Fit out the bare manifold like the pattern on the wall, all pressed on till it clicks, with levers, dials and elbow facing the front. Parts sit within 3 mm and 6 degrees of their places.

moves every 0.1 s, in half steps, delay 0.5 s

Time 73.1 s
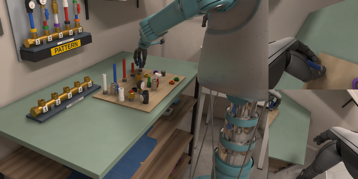C525 R606566595500600500436500577096t515488623i521606624m504606625e672568569 L509620593500600500550500414022t515472624i521435625m504434625e521549502

Lt500501500i500505500m500500499
Li500505500m500499500
Lt500495499i500502499m500503499
Lt501488497i500504498m500505499
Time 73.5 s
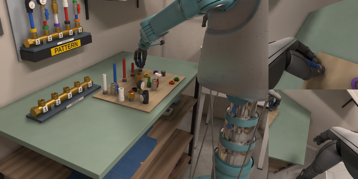C525 R606566595500600500436500577096t515488623i521606624m504606625e672568569 L509620593500600500550500414011t515467624i521440625m504441625e521549502

hold
L500498500t501489497i499505498
L500484500i499506498m500505498
L497464499t500489497m500506498
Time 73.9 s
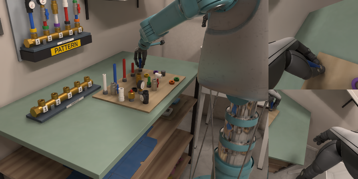C525 R606566595500600500436500577096t515488623i521606624m504606625e672568569 L509620593500600500550500414010t515468625i521445626m504441625e521549502

L482440486500498500500e450478477
L463426469500494500500e428472461
L435434442500492500500i500507497m501506497e418476439
L413456424500492500500t501487496i499508497m501507497e420484423
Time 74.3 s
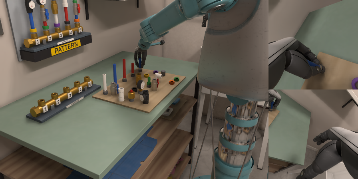C525 R606566595500600500436500577096t515488623i521606624m504606625e672568569 L509619593500600500550500414006t516465624i521445625m504442626e520549502

L402474414500490500500t501485495i499508497
L399484413499488498500i499508497m501507497
L399488413497486499500t500487496i500507498
L398490411498486501500t500490496i500505498m500506497e456484421
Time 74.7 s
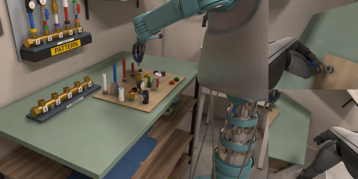C525 R606566595500600500436500577096t515488623i521606624m504606625e672569569 L503607588500600501553501415006t516464624i521445625m503442626e507544493

L398488411500488500500m500506497e461480421
L399488413500488500500e469480424
L399490413500488500500t500489497e477482431
L402494414500490500500e484484437
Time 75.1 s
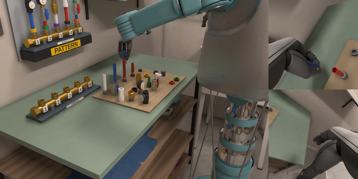C525 R606566595500600500436500577096t515488623i521606624m504606625e672569569 L483601570500600501559500419005t516464624i521445625m504443626e493542475

L411504423500492500500e490488450
L426514437500494500500t500488496i499505498m501506497
L454524460498496501500
L477524480498496501500
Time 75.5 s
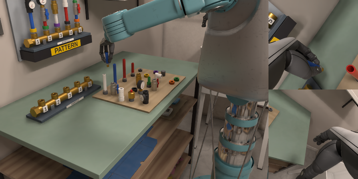C525 R606566595500600500436500577096t515488623i521606624m504606625e672569569 L461599551500600500567501425006t516465624i521446625m504443626e487538459

L492516493t500490497
hold
hold
hold
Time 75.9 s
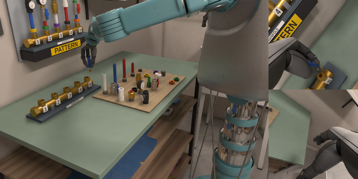C525 R606566595500600500436500577096t515488623i521606624m504606625e673568569 L444600536500600500571500429006t515465624i521445625m504443626e485537451

L504502503498500501500
L506506504495500504500
L505508506494502507500
L504510503
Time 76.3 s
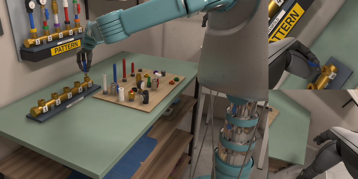C525 R606566595500600500436500577096t515488623i521606624m504606625e673568569 L442603535500600500571500430006t515465624i521445625m504442626e485538451

L501512502
L500512500
L500512500
L500512500
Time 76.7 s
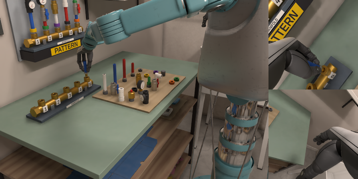C525 R606566595500600500436500577096t515488623i521606624m504606625e673568569 L443604535498600498571500430006t515465624i521445625m504442626e486538453

L500512500
L500510500
L502510499
L502512499t500489496m500507497
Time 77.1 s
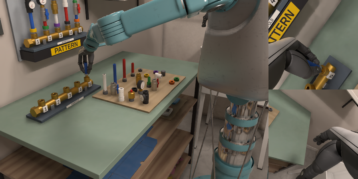C525 R606566595500600500436500577096t515488623i521606624m504606625e673568569 L443606535496600497571500429006t515465624i521445625m504443626e486540453

L502516499t500487496
L504520498t501486495i499507497m500508496
L505524496t501485495
L505528496m501508497
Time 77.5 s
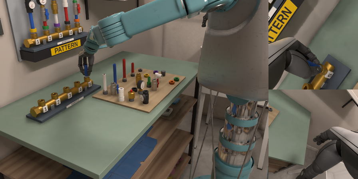C525 R606566595500600500436500577096t515488623i521606624m504606625e673568569 L443608535496600497571501429006t515465624i521445625m504443626e487540454

L505532496i500506498
L506536495t502485495i500508497m501506498
L498502501500500500500
L500502500497500499500
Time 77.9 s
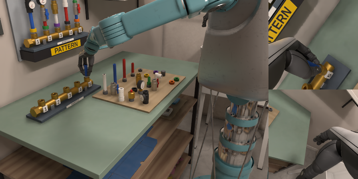C525 R606566595500600500436500577096t515488623i521606624m504606625e673568569 L443609535496600498571502430005t515464624i521446624m503443625e487541454

hold
hold
hold
hold
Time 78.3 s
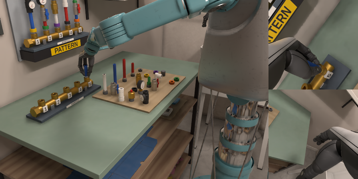C525 R606566595500600500436500577096t515488623i521606624m504606625e673568568 L443609535495600498571502430004t515464624i521447624m503443624e487541453

L502502499499500498500t501486495i499506498m501506498
L502500499t500494498i500503499m500503499
Lt500501500i500500499m500500499
L502496499t500501500i500500499m500499500
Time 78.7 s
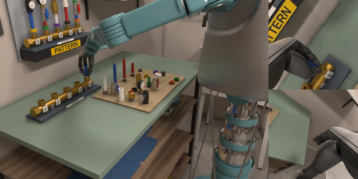C525 R606566595500600500436500577096t515488623i521606624m504606625e673568569 L443609535495600497571502430004t515464624i521447624m504443625e487541454

L502486499t500502500i500499500m500499500
L500472500t500502500i500499500m500498500
L501440502t500504500i500497500m500497499
L508412503t500506500i500491500m500493499
L536408516499500498500i500491501m501494500
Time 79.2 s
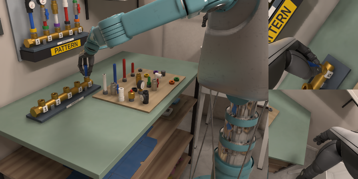C525 R606566595500600500436500577096t515488623i521606624m504606625e673568569 L443609535496600497571501430008t515466624i521445624m503441625e487541453

L567424530501500497500m501497500
L594460544503500496500e499490521
L606494552502500495500i500498500
L611516554
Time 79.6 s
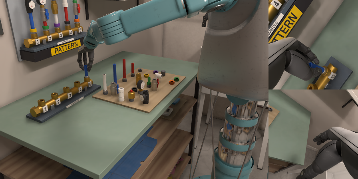C525 R606566595500600500436500577096t515488623i521606624m504606625e673568569 L444597536496600497571501430016t515470624i522441624m503437625e485537451

L609524553500500496500
L597524547503500496500
L581520537e515516542
L558514524501500497500e512510530
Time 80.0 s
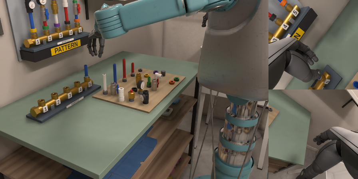C525 R606566595500600500436500577096t515488623i521606624m504606625e673568568 L462587544498600498571500430023t515473624i522435625m504434625e485534454

L534508517
L515506508
hold
hold
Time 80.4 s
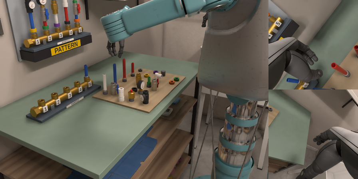C525 R606566595500600500436500577096t515488623i521606624m504606625e673568569 L482592554500600499571500430024t515473624i522433625m504434625e488540464

hold
hold
L502518499
L502540499501500502500
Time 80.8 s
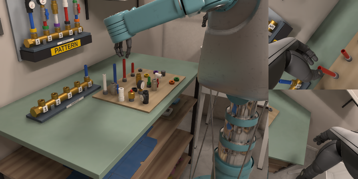C525 R606566595500600500436500577096t515488623i521606624m504606625e673568568 L487593556501600499571499430024t515473624i522433625m504434625e490541467

L502566499
L500580500501500502500
L501580502
L500570500e514524507
L500550500
L500528500t500498500i500502500m500502500
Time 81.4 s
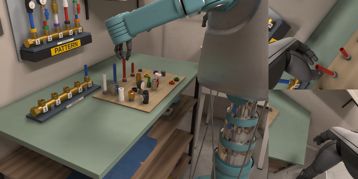C525 R606566595500600500436500577096t515488623i521606624m504606625e673568568 L487599556500600500571500430024t515473624i522433625m504434625e491545467

L500512500t500496500i500504500m500504500
Lm500504500
Lt500496500i500504500m500504500
L500500500t500497500i500504500m500504500
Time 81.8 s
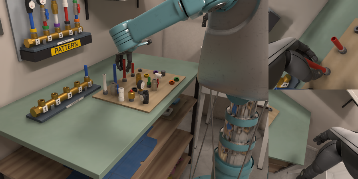C525 R606566595500600500436500577096t515488623i521606624m504606625e672568569 L487615556500600499571500430024t515473624i522433625m504434625e495550468

Lt500497500i500504500m500504500
Lt500497500i500505500m500504500
Lt500497500i500505500m500505500
Lt500501500i500505500m500499500
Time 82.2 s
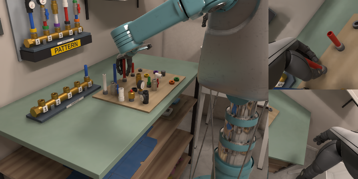C525 R606566595500600500436500577096t515488623i521606624m504606625e673568569 L487617556500600500571500430017t515469624i522437625m504437625e495551468

Lt500497499i499502499m500500499
Lt500490497i499504498m500502499
Lt501487496i499505497m500504498
L500498500t501491497i500505498m500503499
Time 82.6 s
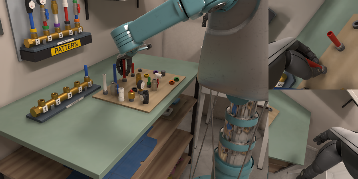C525 R606566595500600500436500577096t515488623i521606624m504606625e673568569 L487617556500600500571500430010t516466624i522442625m504442625e495551468

L500484500t501491497i500506498m500504499
L498464501
L494432496i499506498
L483406488
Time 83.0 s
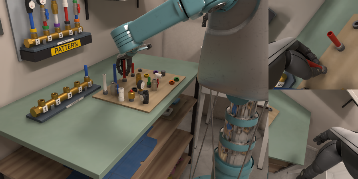C525 R606566595500600500436500577096t515488623i521606624m504606625e673568569 L487617556500600500571500430008t515465624i521443625m504442625e495551468

L455400470t501490497
L428416450t501488496i499507497m501504498e463446445
L406446436t501487496i499508497e468452431
L393472429t501491497i500506498m500503498e479464426
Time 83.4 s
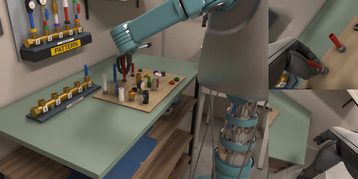C525 R606566595500600500436500577096t515488623i521606624m504606625e673568569 L487612556500600500571500430007t515465624i522444625m504443625e493548467

L389488424i500505498e487474429
L387496425t501490497i500506498e491476438
L389504424t501489496i499507497m500504498
L391510428t501487496i499508497m501505498
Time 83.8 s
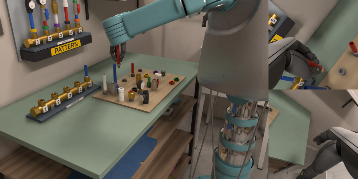C525 R606566595500600500436500577096t515488623i521606624m504606625e672568569 L476593548500600500571500430007t516465624i521444625m504443625e486538456

L407526438
L429540452t501487496
L460542472
L484534490
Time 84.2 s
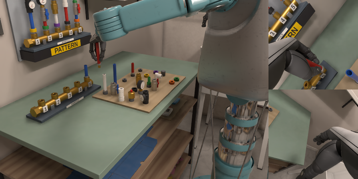C525 R606566595500600500436500577096t515488623i521606624m504606625e672569569 L453591532500600500571500430007t516465624i521444625m504443625e484533442

L496520497t500489497i500507498
Lt500492497i500505498m500504498
hold
Lt500491497
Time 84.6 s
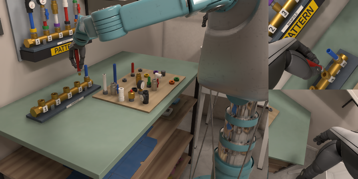C525 R606566595500600500436500577096t515488623i521606624m504606625e672569569 L435597520500600500571500430006t516464624i521444625m504442625e484534440

hold
L503504501499500503500
L505508502500500504500
L505512502499500503500
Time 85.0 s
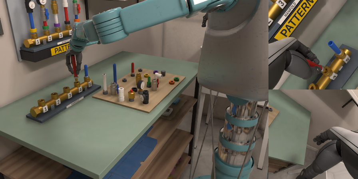C525 R606566595500600500436500577096t515488623i521606624m504606625e672568569 L434600519500600500571500430007t515465624i522444625m504443625e484535440

L500512500
L500512500
L500510500
L500510500
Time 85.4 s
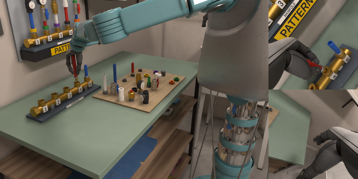C525 R606566595500600500436500577096t515488623i521606624m504606625e672568569 L434601520498600500571501430007t515465624i522444625m504443625e485535440

L500512500
L500512500
L500512500
L502512499t501490497i499506498
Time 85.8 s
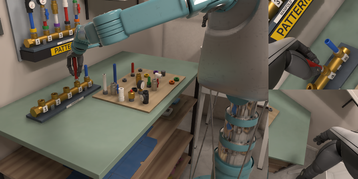C525 R606566595500600500436500577096t515488623i521606624m504606625e672569569 L434604520498600499571501430007t515465624i522444625m504443625e485536441

L504514498t501489496m500504498
L504518498t501487496i499507498m500505498
L503522496t501487496i499508497
L503526496
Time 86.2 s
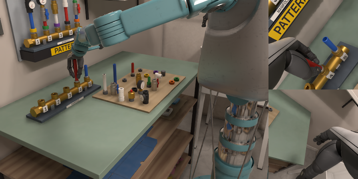C525 R606566595500600500436500577096t515488623i521606624m504606625e672568569 L434606520498600499571501430007t515465624i521444625m504443624e485537441

L505528496
L505532496t501486496m501504499
L506538495
L506540493
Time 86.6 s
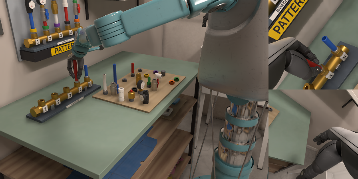C525 R606566595500600500436500577096t515488623i521606624m504606625e672568569 L434607520497600500571502430006t515465623i521444625m504443624e485538441

L498502501500500500500
hold
hold
hold
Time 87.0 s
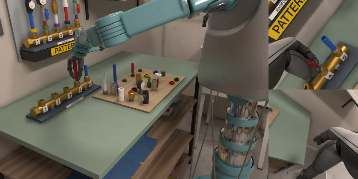C525 R606566595500600500436500577096t515488623i521606624m504606625e672569569 L434608520497600500571502430005t516464624i521446624m504443624e486539442

hold
hold
Lt500489496i500504499m500503499
L500502500t500496499i500502500m500501500
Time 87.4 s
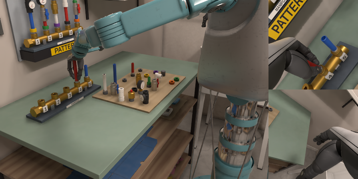C525 R606566595500600500436500577096t515488623i521606624m504606625e672569569 L434607520498600500571502430005t516465624i521446624m504443625e485539442

L500500500t500501500i500499500m500499500
L500498500t500501500m500499500
L500486500t500501500i500498500m500498500
L500466500t500502500i500497500m500498500
L498426501t500505500i500494500m500495500
L502402504500504500500t499506500i500492501m500494500
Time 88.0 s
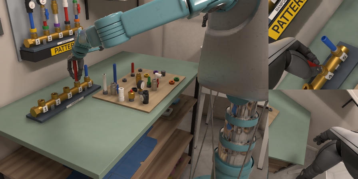C525 R606566595500600500436500577096t515488623i521606624m504606625e672569569 L434607520498600500571502430007t516466624i521446624m504442625e485538442

L522422518499520498500t499504500i500493501
L547462529499536498500i500495501m500497500
L580508515499544498500
L607536492499544498500
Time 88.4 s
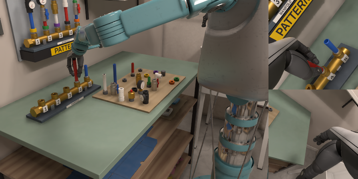C525 R606566595500600500436500577096t515488623i521606624m504606625e672569569 L434599520497600500571502430013t516469624i521442624m504439625e485535440

L612544474498536496500e508496447
L597536472499526498500
L570526480499516498500
L544520490501508497500
